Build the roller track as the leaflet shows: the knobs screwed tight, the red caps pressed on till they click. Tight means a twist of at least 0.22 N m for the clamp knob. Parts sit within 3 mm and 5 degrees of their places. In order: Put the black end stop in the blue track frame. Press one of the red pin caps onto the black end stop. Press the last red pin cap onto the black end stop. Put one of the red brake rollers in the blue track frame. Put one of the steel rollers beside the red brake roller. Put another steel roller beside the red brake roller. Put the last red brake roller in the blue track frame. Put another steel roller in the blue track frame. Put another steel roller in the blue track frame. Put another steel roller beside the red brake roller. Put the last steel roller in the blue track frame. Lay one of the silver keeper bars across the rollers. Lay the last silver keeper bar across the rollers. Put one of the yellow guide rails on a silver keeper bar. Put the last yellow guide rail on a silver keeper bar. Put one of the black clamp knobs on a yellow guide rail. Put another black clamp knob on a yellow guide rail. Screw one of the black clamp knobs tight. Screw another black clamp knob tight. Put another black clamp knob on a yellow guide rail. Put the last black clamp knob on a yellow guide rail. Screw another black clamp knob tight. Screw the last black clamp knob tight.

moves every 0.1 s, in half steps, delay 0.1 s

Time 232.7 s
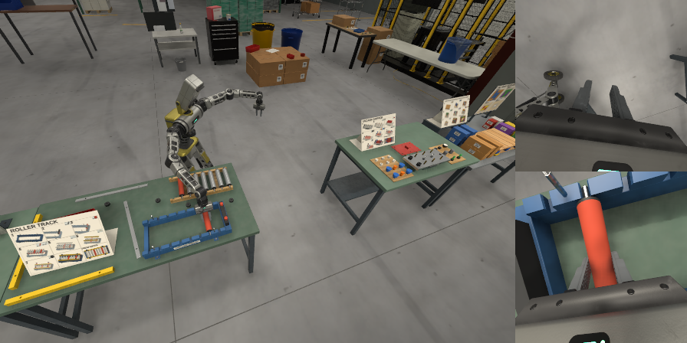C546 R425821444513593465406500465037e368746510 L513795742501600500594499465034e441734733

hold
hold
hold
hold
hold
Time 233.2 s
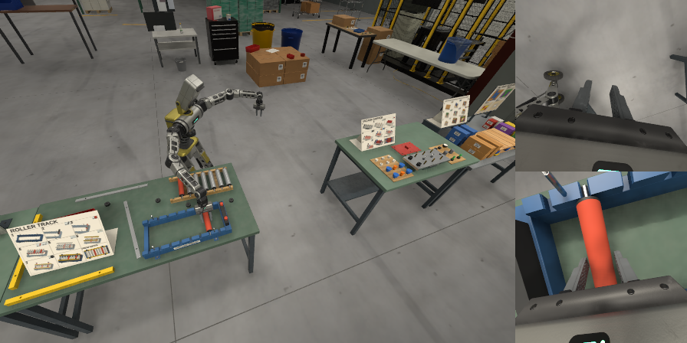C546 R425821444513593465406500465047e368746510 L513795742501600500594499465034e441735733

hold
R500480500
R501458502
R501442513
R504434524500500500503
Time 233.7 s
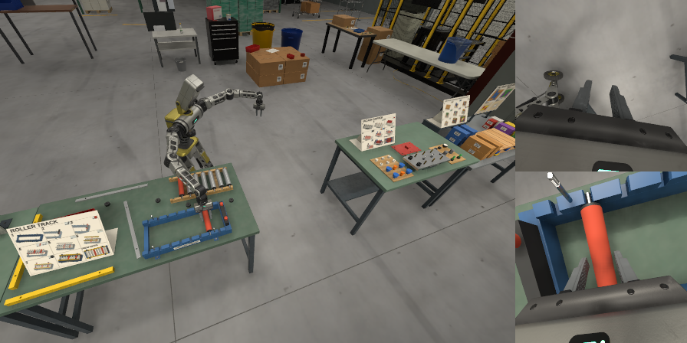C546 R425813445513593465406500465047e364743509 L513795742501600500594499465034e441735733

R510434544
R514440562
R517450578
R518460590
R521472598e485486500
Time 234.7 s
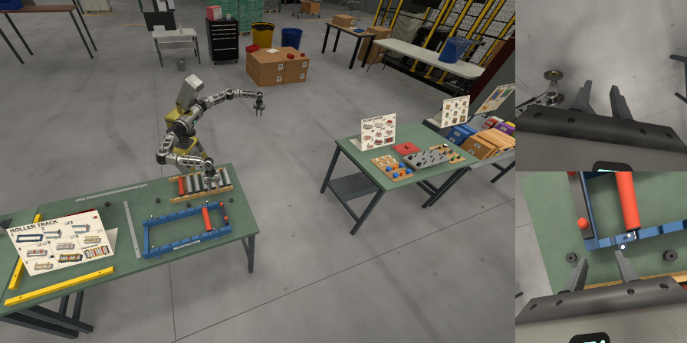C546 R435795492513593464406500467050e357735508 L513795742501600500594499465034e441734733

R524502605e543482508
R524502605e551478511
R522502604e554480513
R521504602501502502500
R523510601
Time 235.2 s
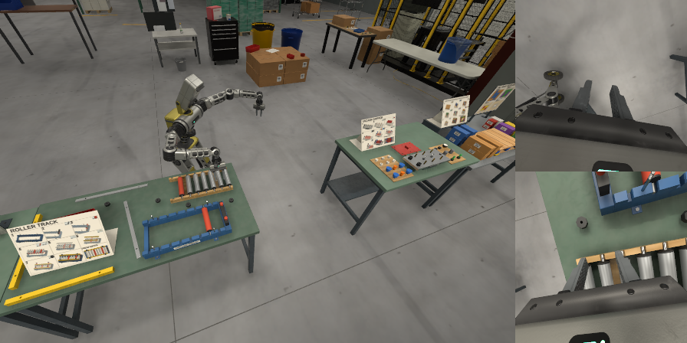C546 R441796518512593464406500467050e367731510 L513795742501600500594499465034e441734733

R523516601
R519524594
R518530586e567496534
R516532565
R510528544
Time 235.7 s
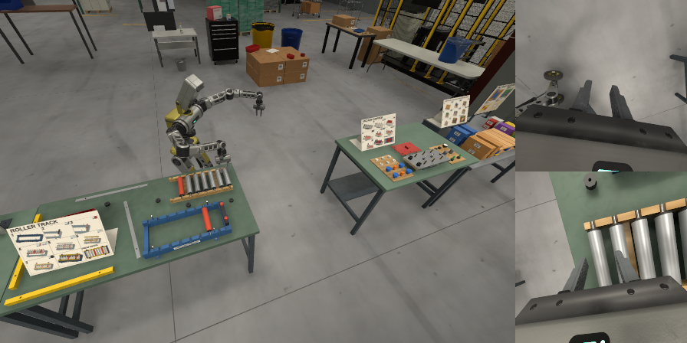C546 R447803545512593464405499468050e389729520 L513795742501600500594499465034e441734733

R505520522
R501512506
R500504500499502498500
hold
hold
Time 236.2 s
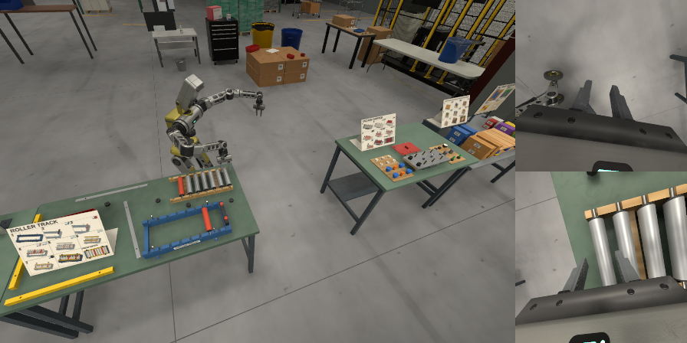C546 R447806548512592464405500469050e392731521 L513795742501600500594499465034e441734733

R500500500
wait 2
R500520500
R499542498503498501500
R501556497
R501560497500500500500
R500556500
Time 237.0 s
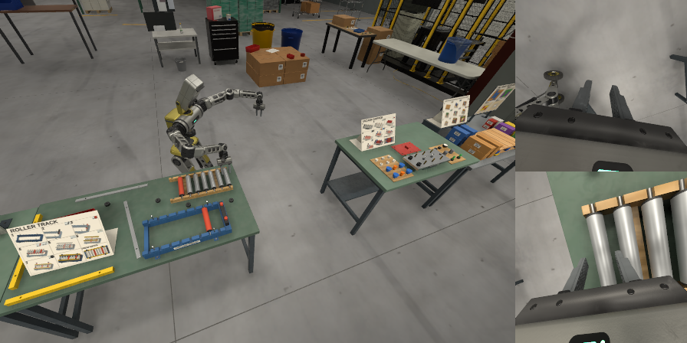C546 R447815548512593465405500468050e394736522 L513795742501600500594499465034e441734733

R498548501
R500536500
R500524500e506506504
hold
R500502500
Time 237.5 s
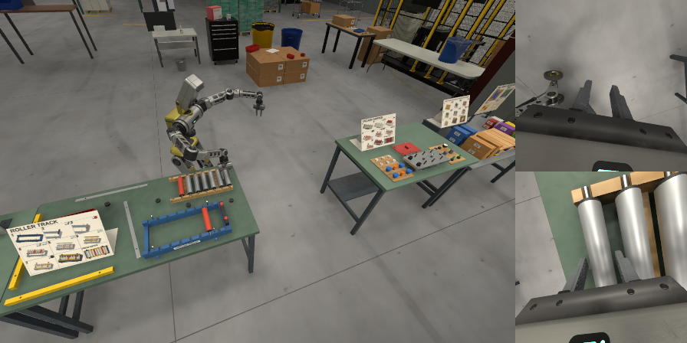C546 R447825548512593465405500468050e396740523 L513795742501600500594499465034e441734733

hold
R500500500500500500460
R500500500500500500460
R500500500500500500463
hold
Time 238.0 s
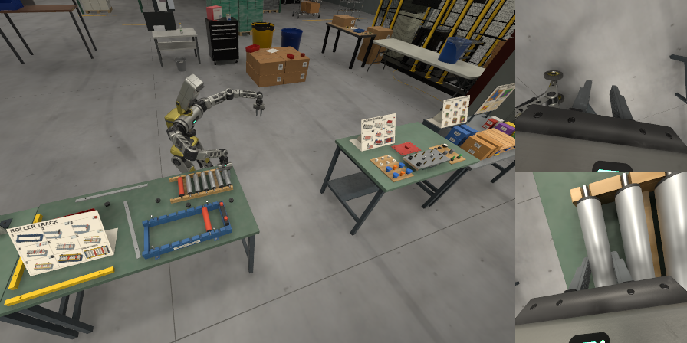C546 R447826548512593465405500468037e396740523 L513795742501600500594499465034e441734733

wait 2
R500480500
R500458500
R502436495
R498426486
R496424467
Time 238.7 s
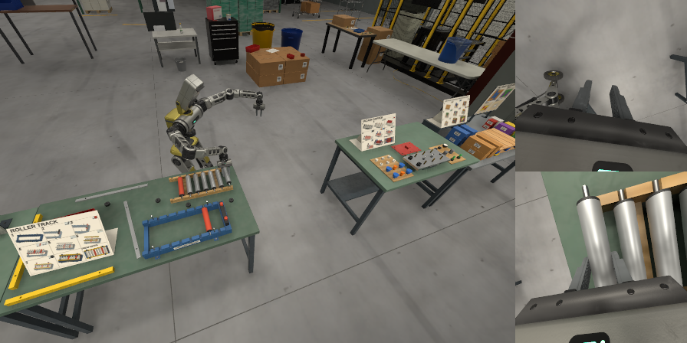C546 R447814546512593465405500468037e392735520 L513795742501600500594499465034e441734733

R497428449e456466480
R496436432
R492444418500498500500
R491458410
R493470405
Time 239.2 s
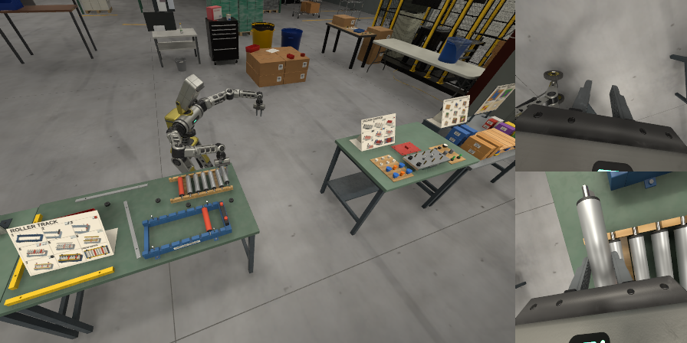C546 R446798529512593465406500467037e380730515 L513795742501600500594499465034e441734733

R493484400
R493494398e459506487
R490498397e467508490
R492496397497498499500e473508492
R492498397e478508494
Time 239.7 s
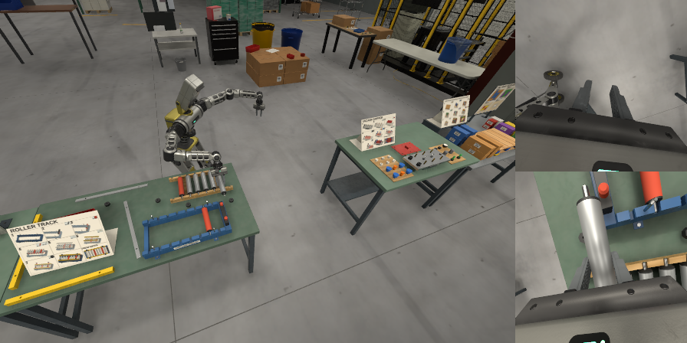C546 R443796501512593465406500467037e367732510 L513795742501600500594499465034e441734733

R492498397e488508497
R490500397500500500500e499506498
R490500397
R492502397
R493506400498498501500
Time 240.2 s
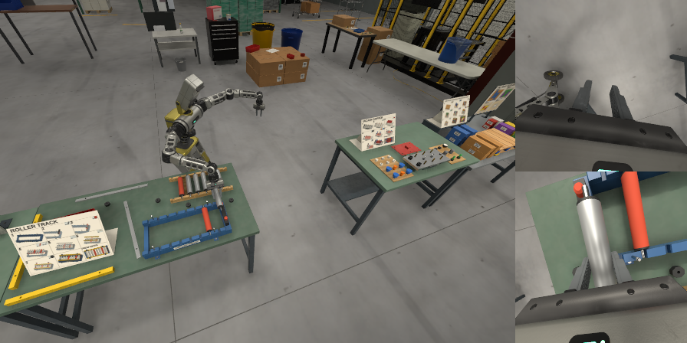C546 R441796469512593466406500466037e366735510 L513795742501600500594499465034e441734733

R494514411
R495524424
R497534444
R501540467
R503540486
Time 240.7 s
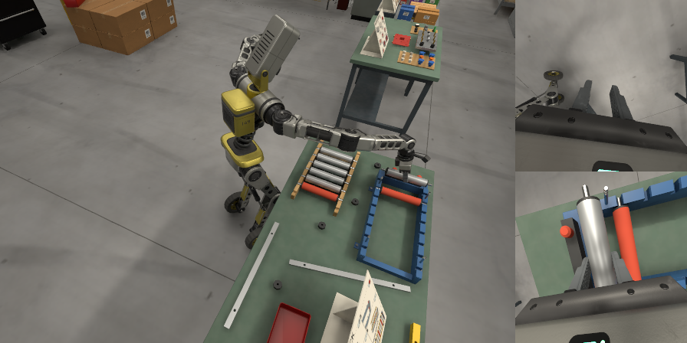C548 R691762475533593484458499409037e602698474 L537753734501600500591499542034e492692677

R503534499501500498500
R499520502
R499508502
hold
R499498502
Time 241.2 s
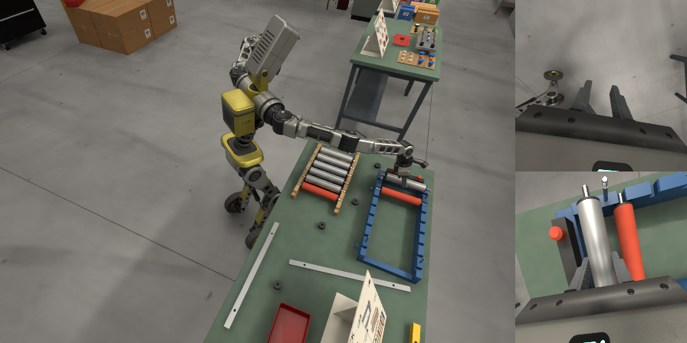C548 R692768475534593484458500409037e603701475 L537753734501600500591499542034e492692677

hold
hold
R499508502
R500520500500498500500
R500528500
R498532499
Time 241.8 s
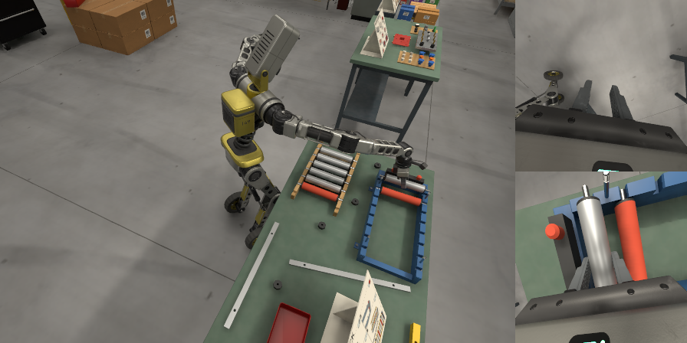C548 R692772475534593485459500409037e603703476 L537753734501600500591499542034e492692677

R498530499
R500524500
R500518500
R499514502
hold
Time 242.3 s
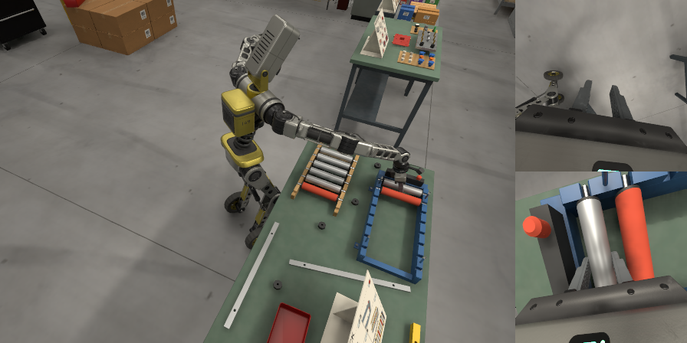C548 R692779475534593485459500409037e604707477 L537753734501600500591499542034e492692677

R499502502
hold
hold
R502504501500500500514
R502504501500500500510
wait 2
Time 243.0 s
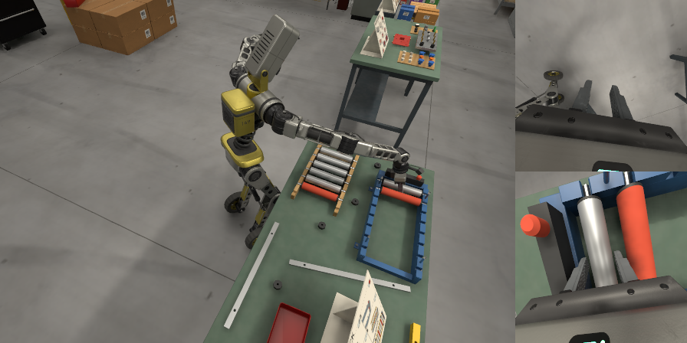C548 R692779475534593485459500409047e604707478 L537753734501600500591499542034e492692677

R498500499
hold
hold
R500480500
R497458501
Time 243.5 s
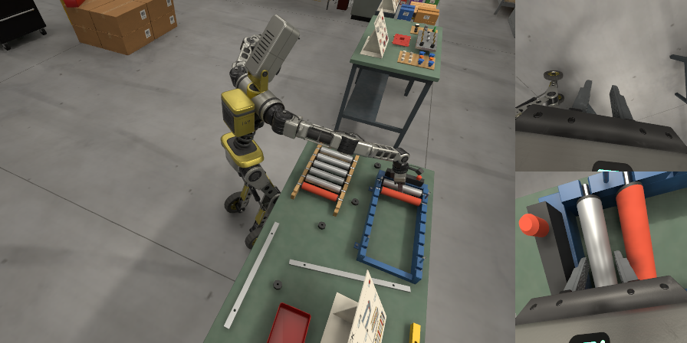C548 R692778475534593485459500409047e604706477 L537753734501600500591499542034e492692677

R492440505
R483432515500500500503
R468432528
R452436541e475454458
R441446552e474462462
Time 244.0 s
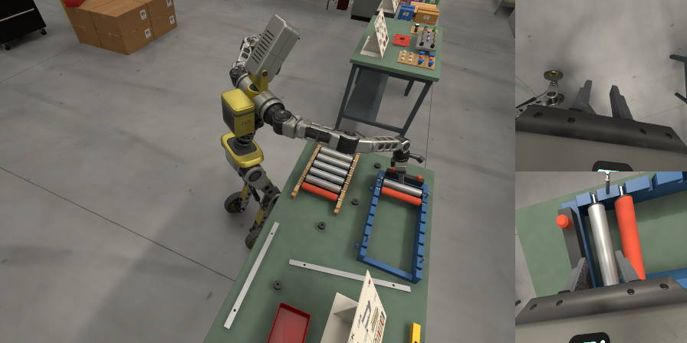C548 R685760481534593485459500409050e599695467 L536753734501600500591499542034e492692677

R431460561499502502500e473482464
R425476565e477494470
R424486569e481492478
R421494570502502501500
R420500572
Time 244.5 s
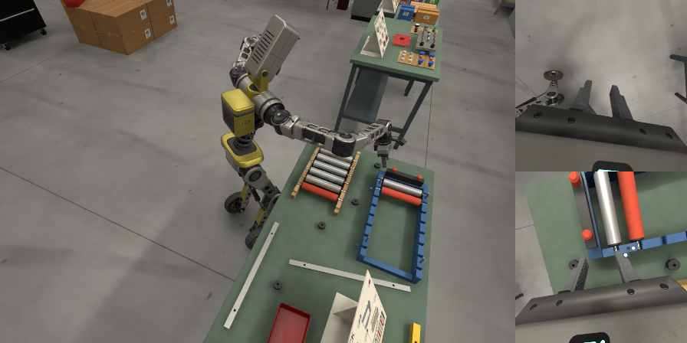C548 R666753497534592484458500409050e593692460 L536753734501600500591499542034e492692677

R420502572
R419502571499502502500
R419504571
R420504572e518486526
R420510572e522480537
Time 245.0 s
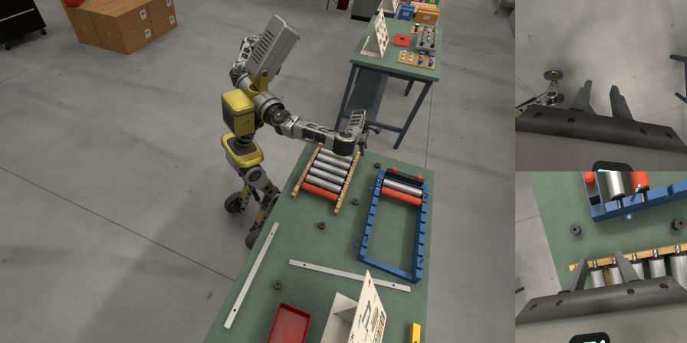C548 R644753517534592484457500410050e594691461 L536753734501600500591499542034e492692677

R421516570501502503500
R428526564
R434532558
R448532544
R465528529500500500500
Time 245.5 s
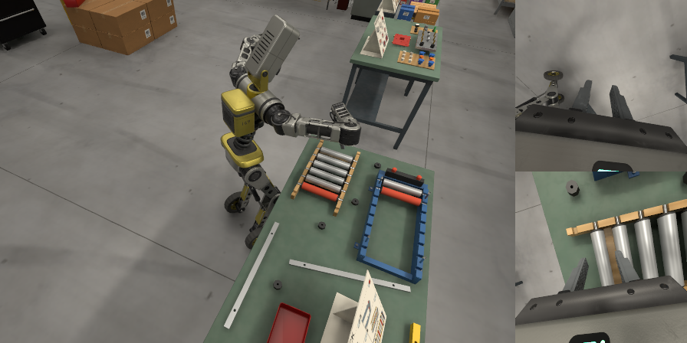C548 R623760535533593483456500410050e602689475 L536753734501600500591499542034e492692677

R483522515
R496514505
R500506500
hold
hold
R500520500
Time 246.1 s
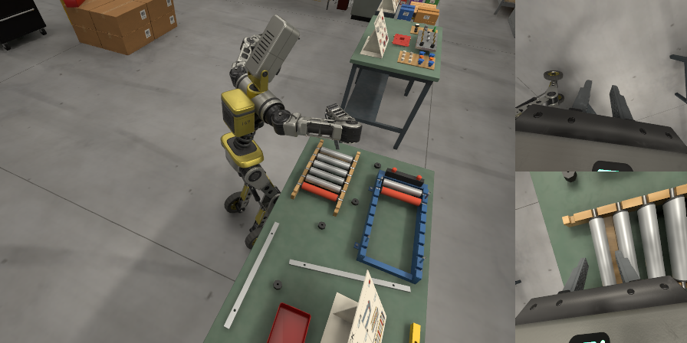C548 R621763537534593483456500410050e603690478 L537753734501600500591499542034e492692677

R500542500
R500556500e508518512
R501560498500502500500e509518516
R501556498
R498550499
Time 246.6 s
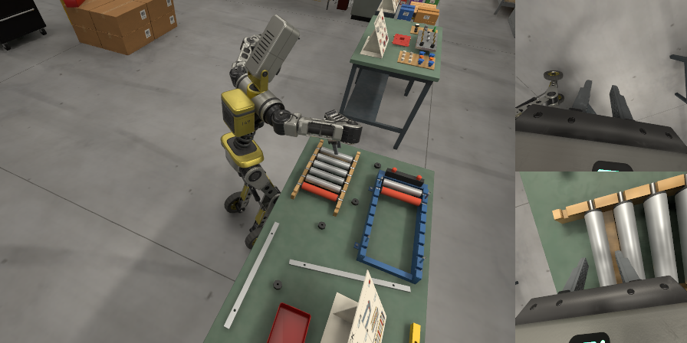C548 R621775537533593483455500411050e605694481 L536753734501600500591499542034e492692677

R498536499
R500522500
R500510500
hold
R500500500
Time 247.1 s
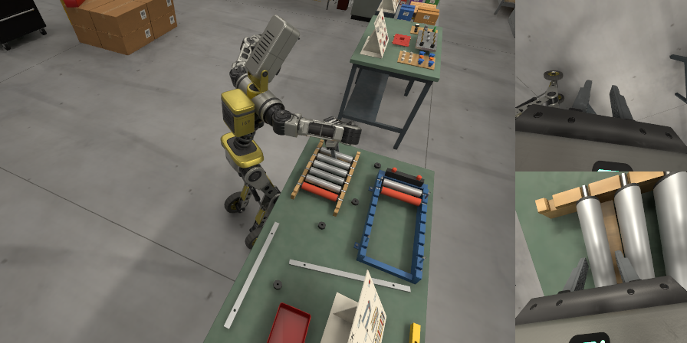C548 R621783537533593483455500411050e606698483 L537753734501600500591499542034e492692677

R500500500500500500460
R499500502500500500460
R499500502500500500460
hold
R500500500
hold
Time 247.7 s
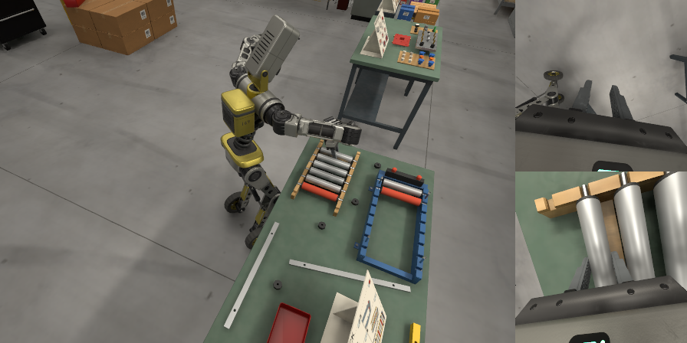C548 R621783537533593483455500411037e606698483 L536753734501600500591499542034e492692677

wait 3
R500480500
R500456500
R507436494
R510424485e483464466
R521422469e475464449
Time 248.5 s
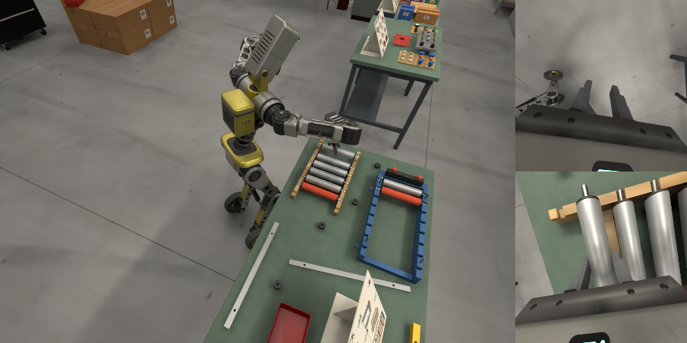C548 R622773536533593483455500411037e605695479 L537753734501600500591499542034e492692677

R532428452500498500500
R543436435
R548444426
R553460420
R555474414
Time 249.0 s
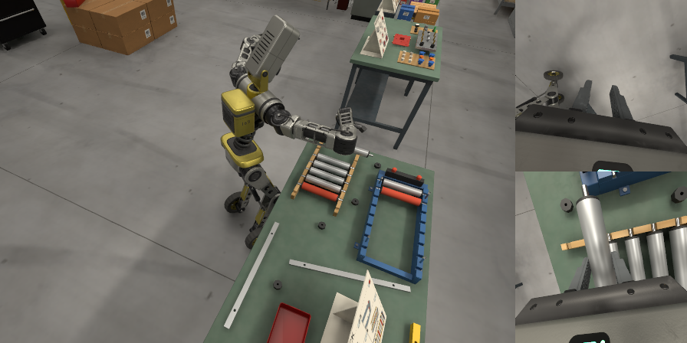C548 R634755517533593484456500410037e592692459 L537753734501600500591499542034e492692677

R558486411
R558494411498498499500
R559496409
R560498407
R559498409
